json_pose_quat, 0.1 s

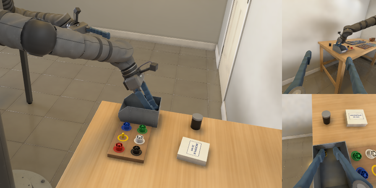R 741 -128 44, 55 -15 -82, -15 -99 8, 29. L 474 247 154, 75 -66 -7, -66 -74 -12, 124. Camera 661 -1083 690, 3 85 -52, 100 2 8
{"right": {"position": [0.741, -0.128, 0.044], "rotation": [0.061, 0.952, -0.060, 0.293], "gripper": 0.029}, "left": {"position": [0.474, 0.247, 0.154], "rotation": [0.203, 0.669, -0.298, 0.650], "gripper": 0.124}}

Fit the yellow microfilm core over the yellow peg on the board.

{"right": {"position": [0.741, -0.133, 0.037], "rotation": [0.066, 0.951, -0.076, 0.292]}}
